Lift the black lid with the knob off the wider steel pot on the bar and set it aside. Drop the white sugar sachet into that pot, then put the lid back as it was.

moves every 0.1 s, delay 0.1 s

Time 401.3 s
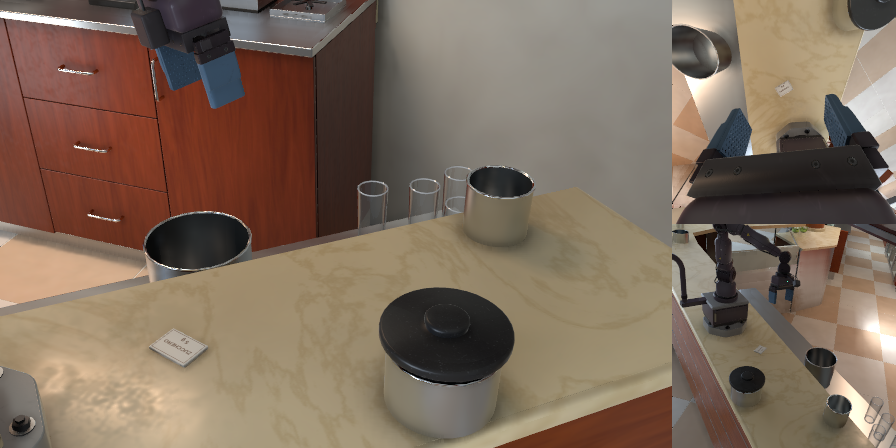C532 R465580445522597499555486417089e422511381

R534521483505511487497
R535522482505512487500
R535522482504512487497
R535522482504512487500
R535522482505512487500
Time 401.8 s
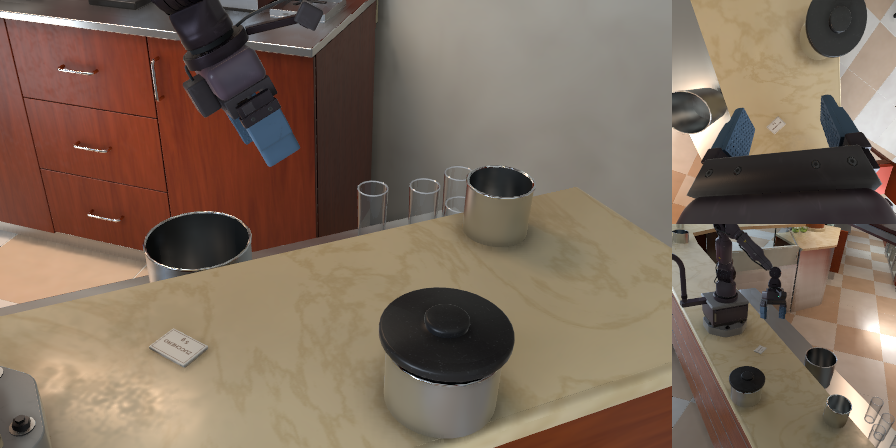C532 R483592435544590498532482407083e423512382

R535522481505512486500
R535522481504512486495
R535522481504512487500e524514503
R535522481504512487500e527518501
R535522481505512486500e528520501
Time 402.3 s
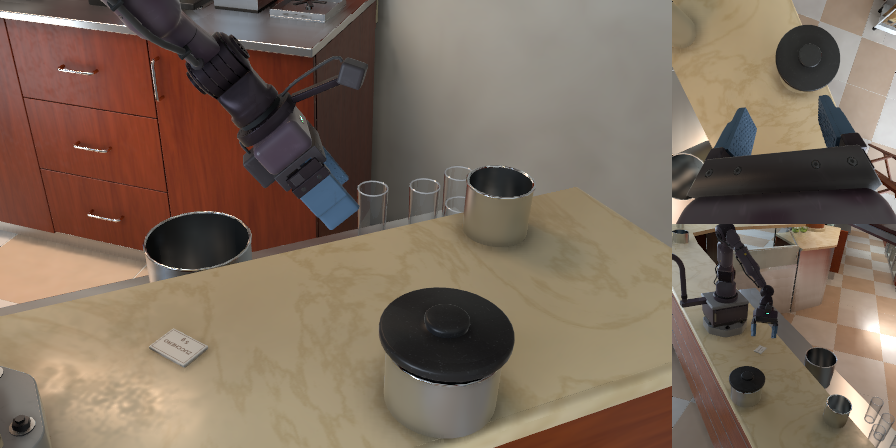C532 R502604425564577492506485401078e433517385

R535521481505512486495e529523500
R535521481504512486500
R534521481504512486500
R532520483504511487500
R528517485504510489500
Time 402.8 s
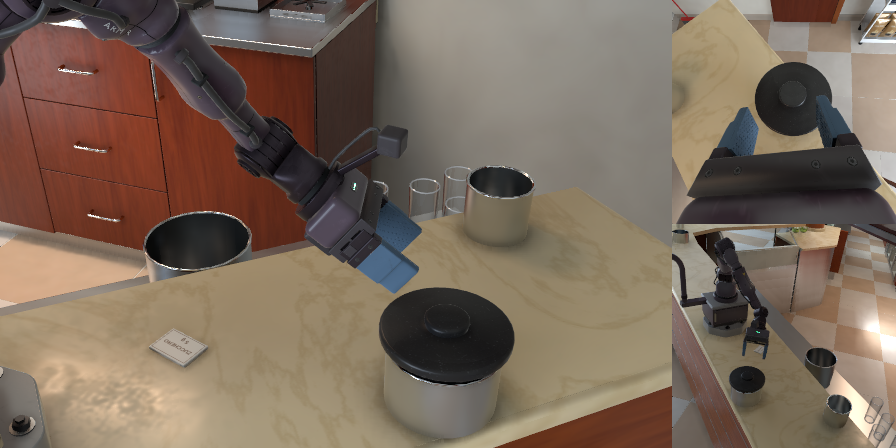C532 R519616414578560482482494402073e448529384

R521513488503507492500
R514509492502505494497
R508505495501503496500
hold
hold
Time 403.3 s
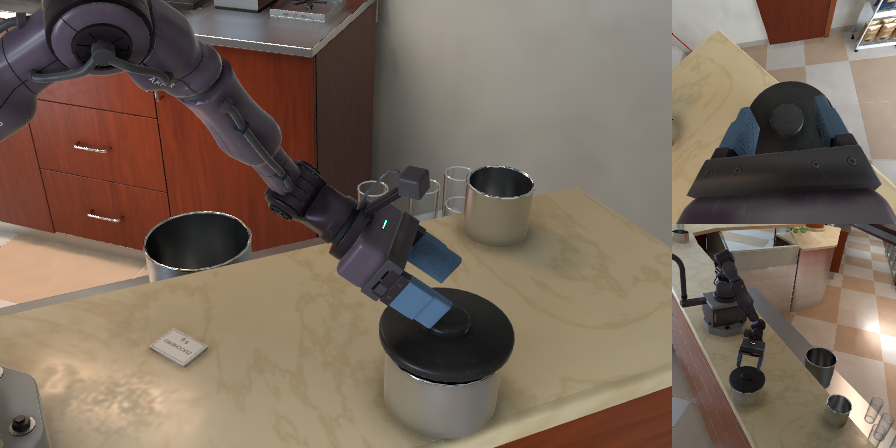C532 R528621409582552476472500404070e455539384

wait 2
R502503500
R505508499500500500494
R507512499
R507513499
R506511499
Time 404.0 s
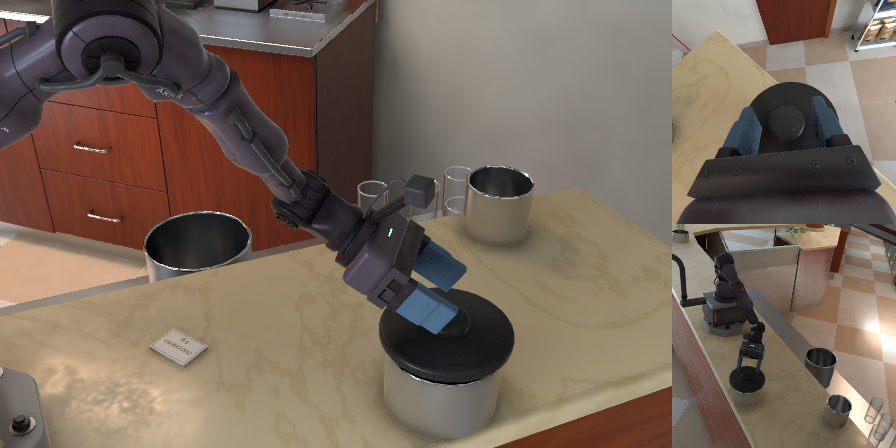C532 R530624409582551476472500404064e457541385

R504509498
R502505499e503506497
hold
hold
R500499500500500500475
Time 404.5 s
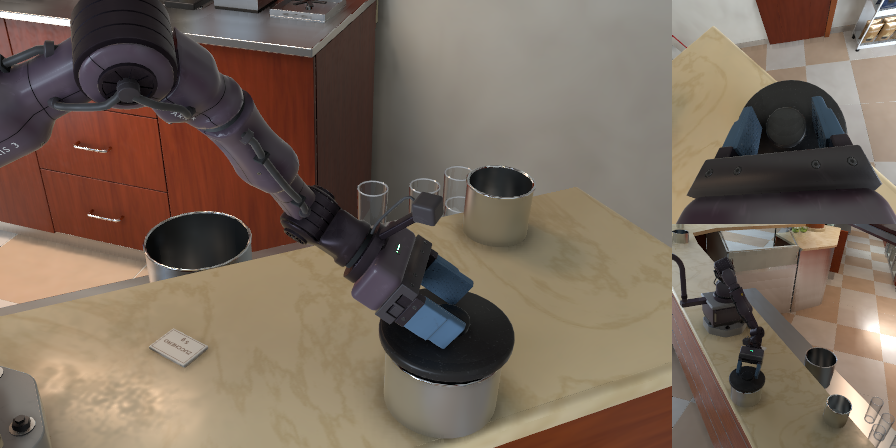C532 R531628408582551476472500404064e459545384

hold
R500500500
hold
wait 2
R496493501
R490485503
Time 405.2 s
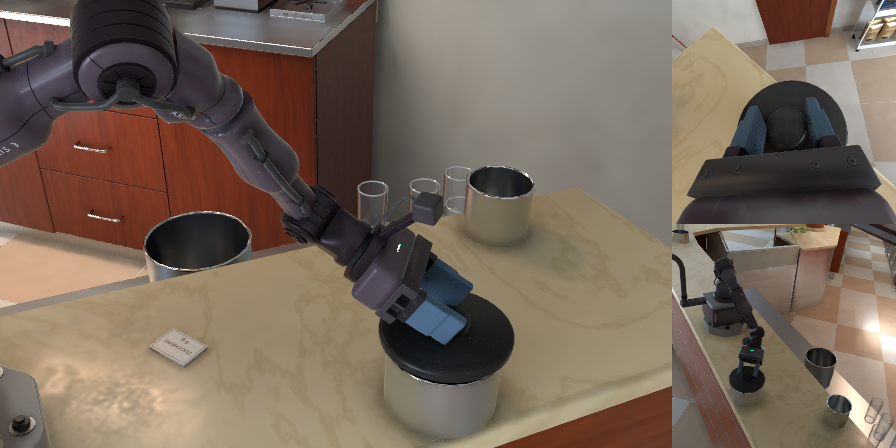C532 R531628408582551476472500404051e459545384

R476481507500499500500
R462482510500498500500
R453485513500497500500
R449491514500497500500e485481504
R448500514500496500500e491489506
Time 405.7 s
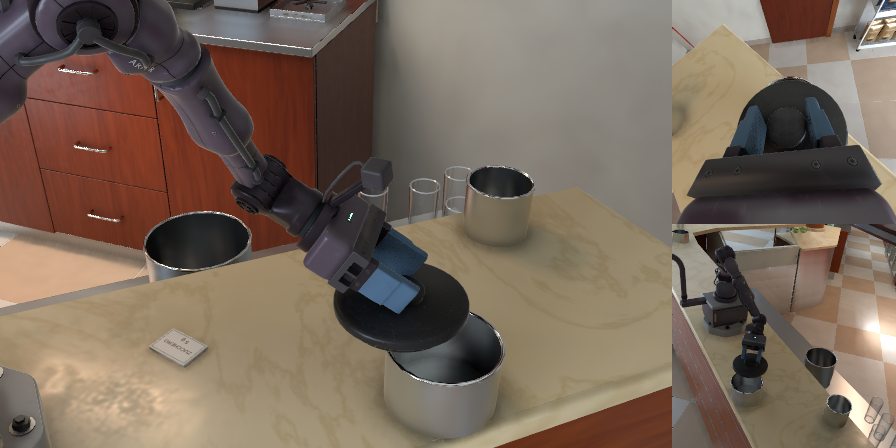C532 R516619413583551479475500403051e452534385

R450510513500496500500e499499509
R459525511500497500500
R469539509
R481547505500499501500
R491547503
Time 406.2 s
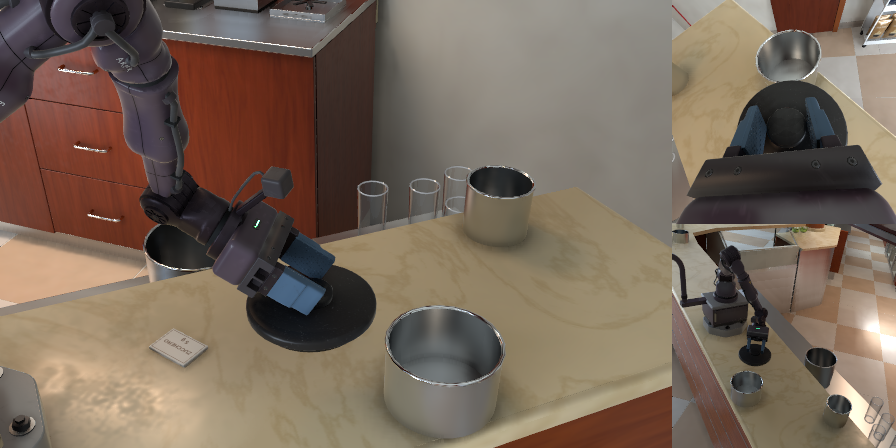C532 R493628419584551483480500402051e454537391

R497539501500499500500e518538508
R498529501
R499519500
R500511500500499500517
R500505500
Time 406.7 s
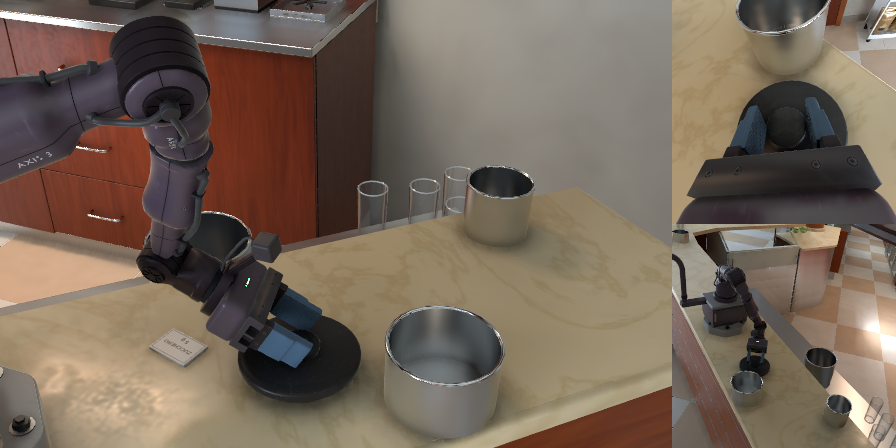C532 R491647420584551484481500402051e463555396

hold
hold
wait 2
R498493500500501501500
R494486501500502501500
R482484504500504501500
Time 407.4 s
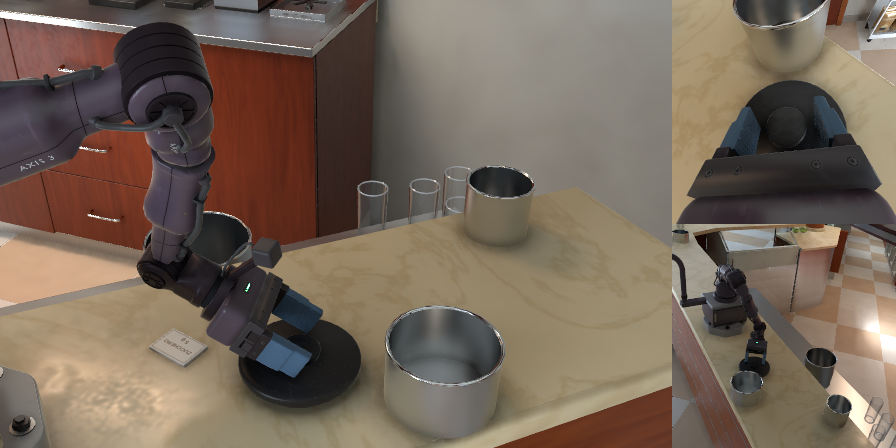C532 R491647420584552484482500402068e463555396

R469487507501506502500e496493509
R460495509501510503500e498504514
R455503509501513504500e501513520
R453509510501513504500e501521525
R454511510501512504500e500524527
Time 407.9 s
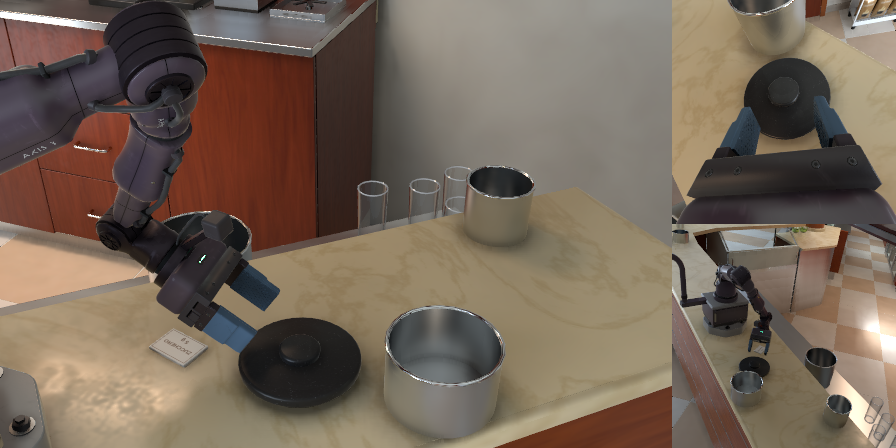C532 R474642424579556473468501405068e461554402

R459511509501509503500e499523525
R466510508501507502500e495516525
R475508506501506502500e492507522
R484505504e493502516
R493502501500502501500e496500508
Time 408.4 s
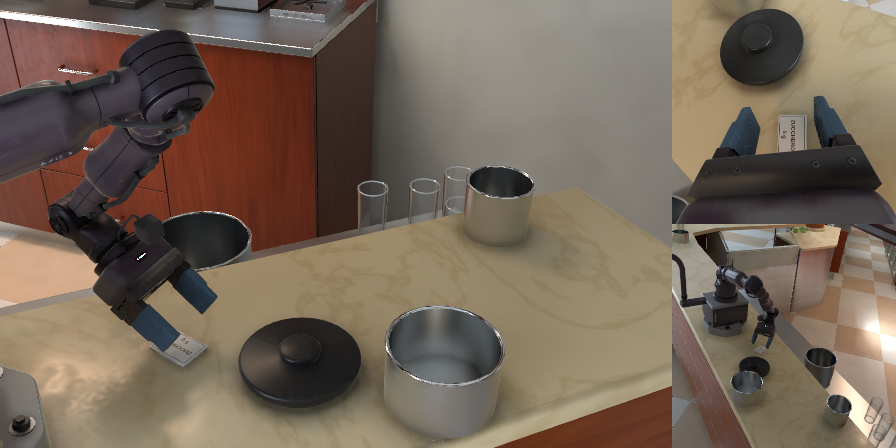C532 R454647429571560463453500412068e459563416

R498501500
hold
hold
R500507500500500500495
R500514500500500500492
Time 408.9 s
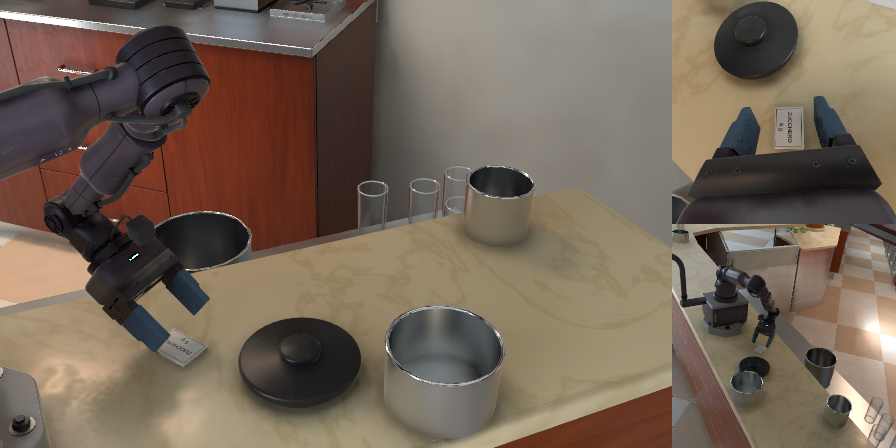C532 R452648430570561461451500413068e458563418

R500516500
R500514500
R500508500500499500500
R500503500
hold
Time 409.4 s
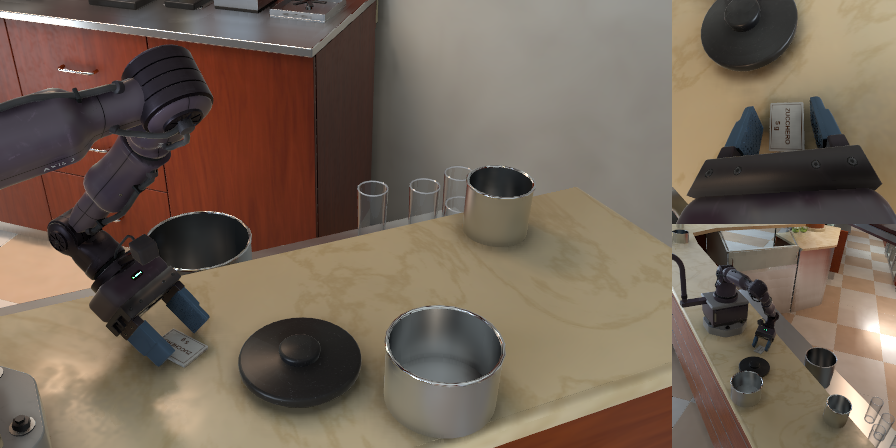C532 R452655430570560461452500412060e458568420

R500500500500500500473
hold
hold
hold
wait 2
R502492499
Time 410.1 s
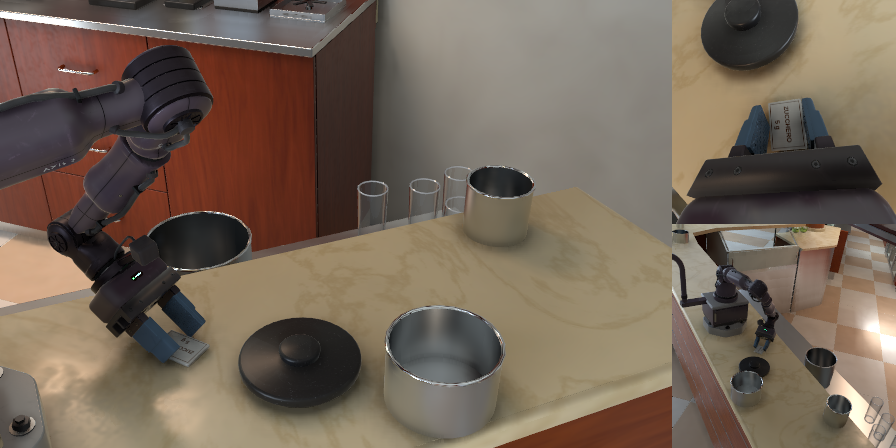C532 R452655430570560462452500412043e458568420

R506483498e502485490
R517475496e504475480
R529471493e503468473
R539473491499499498500e502467469
R545478489499497497500
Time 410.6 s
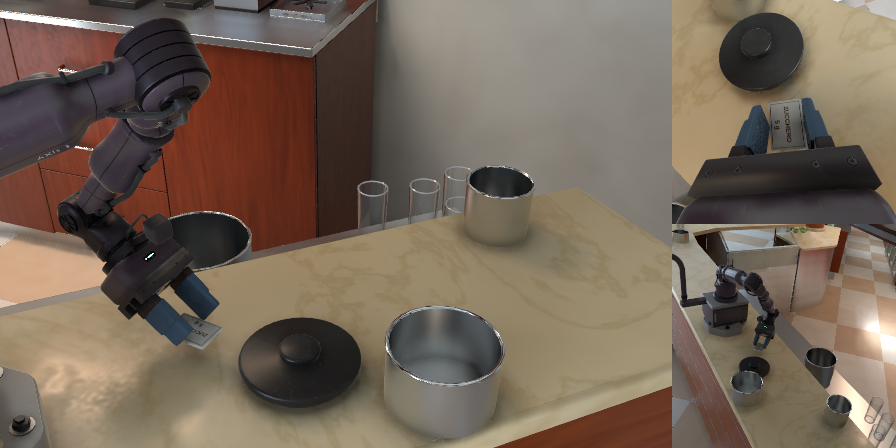C532 R459645428570561462452500412043e459558412

R549483487499497497500
R550485487499498498500
R550486488499498498500e498485474
R550486488e499488476
R550487487499498498500e498490479
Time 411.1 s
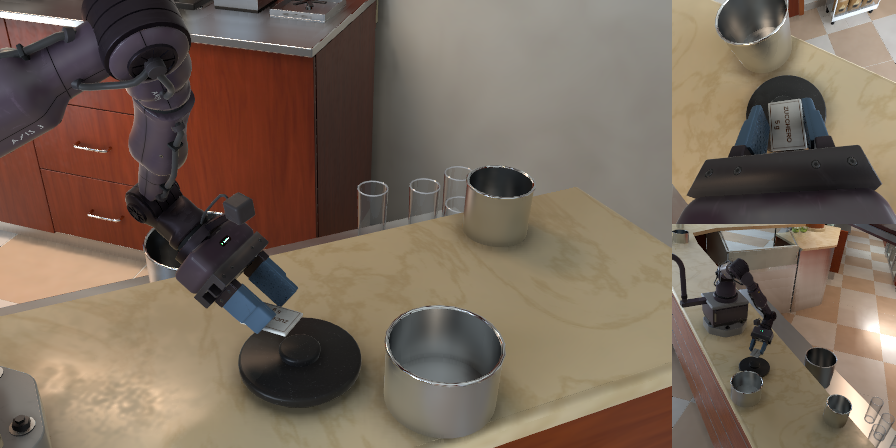C532 R485636421574557463456500410043e458546398

R550487488499498498500e498493483
R550487488499498498500e499496485
R550488488500498498500e500499486
R550492488500498497500e503505489
R549498488499498497500e506511492
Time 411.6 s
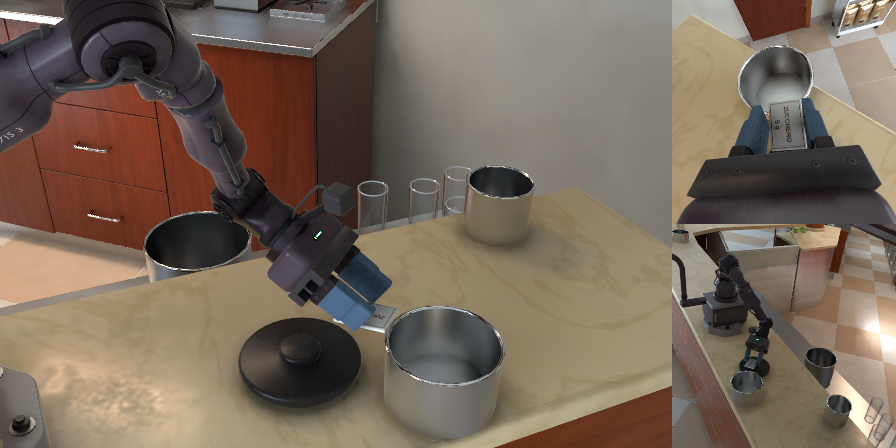C532 R512629413576554465458500409043e458543388

R540509490499498498500
R529518493
R516520497
R506517500500499500515
R500510501
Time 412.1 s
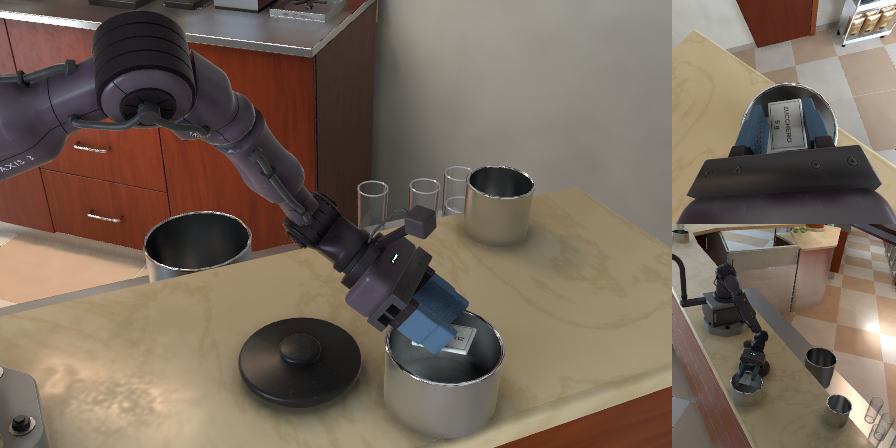C532 R530634408579551466460500408043e462551386

hold
hold
hold
hold
R499493501
R495485502500499500503
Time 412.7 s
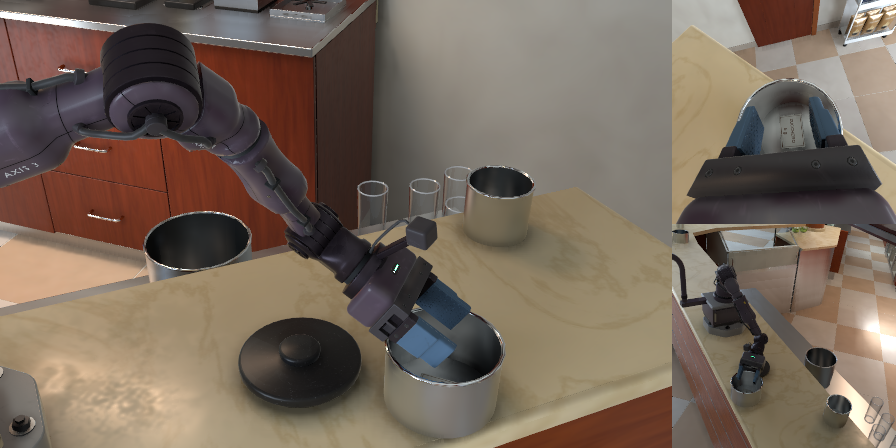C532 R531636408579552467461500408058e463553387

R481483505500497500500e492481495
R466488509500495500505
R457499512500493500500
R453510513500492500503
R452517513500492500500e502504506
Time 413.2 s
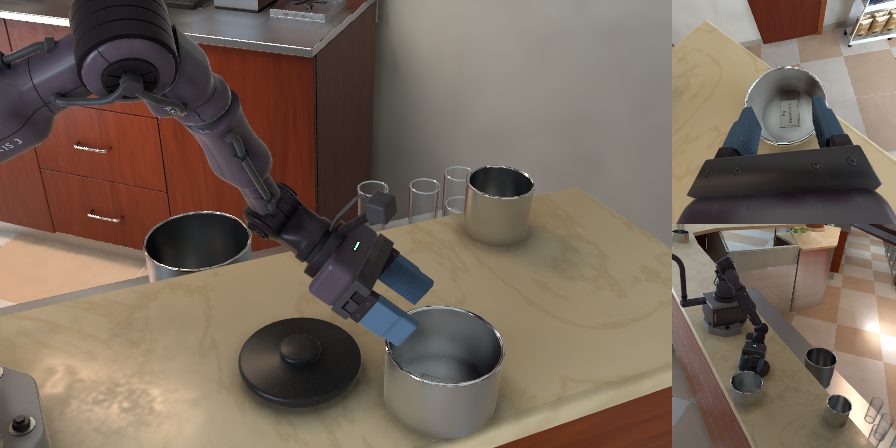C532 R518630412581552472468500405064e459544386

R454520513500493500500
R459519511500494500500
R466516509500495500503
R475512507500497500500
R484508505500498500500
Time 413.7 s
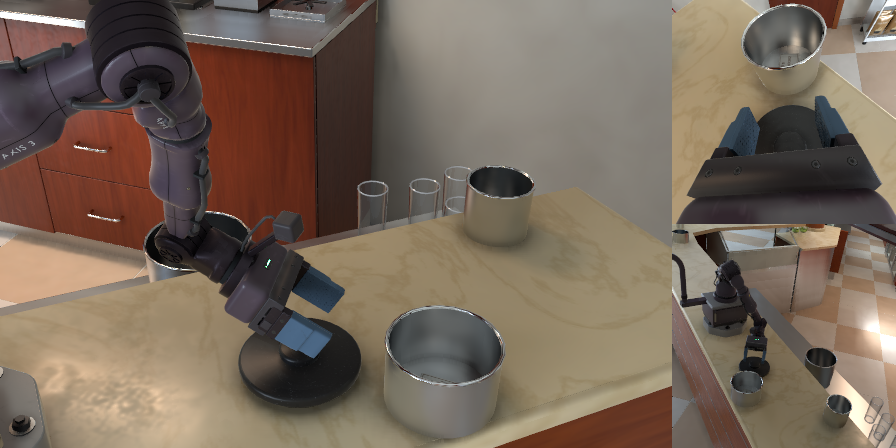C532 R495639419584551483480500402070e460548391

R493504502
R498501500
hold
hold
R500507500500500500496
R500514500500500500492e506515500
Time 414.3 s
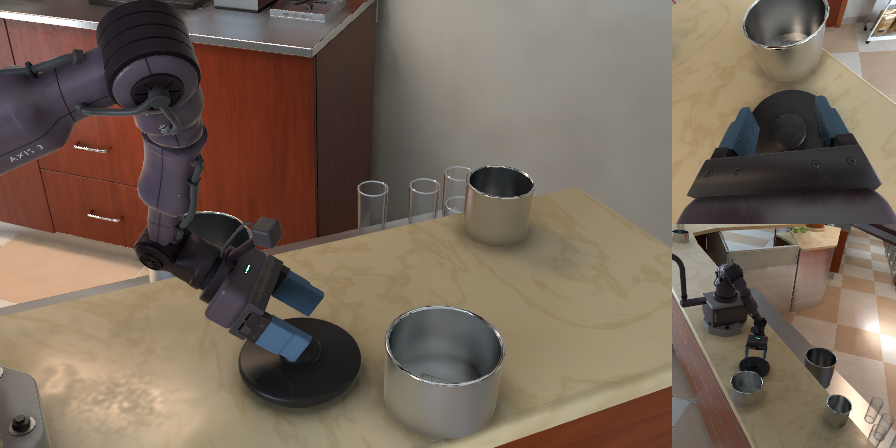C532 R491641420584551484482500402070e461550393

R500517500
R500514500
R499508500
hold
hold
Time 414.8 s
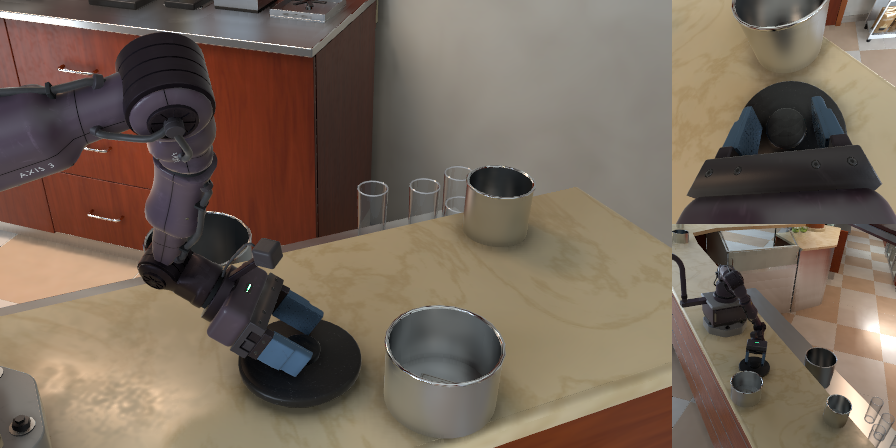C532 R491648420584551484482500402062e464557394

R500500500500500500477
hold
hold
hold
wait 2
R501492500
